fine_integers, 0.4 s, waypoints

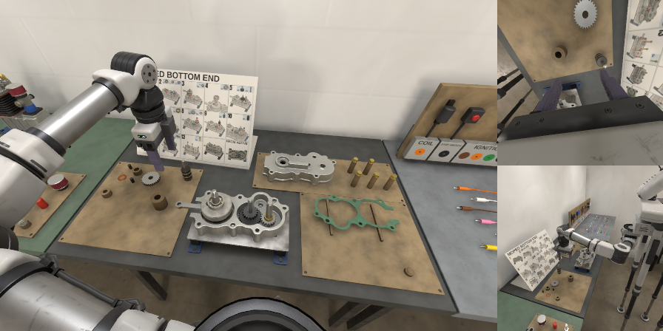R 662 280 980, -1 -1 -100, 100 -2 -1, 72. Base. Camera 251 10 1388, 70 8 -71, 12 -99 0
66244,28026,98042,-22390,-22031,192,7249,0,0,0

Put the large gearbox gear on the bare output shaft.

69892,37624,91119,-22363,-22014,103,7249,1,1,0
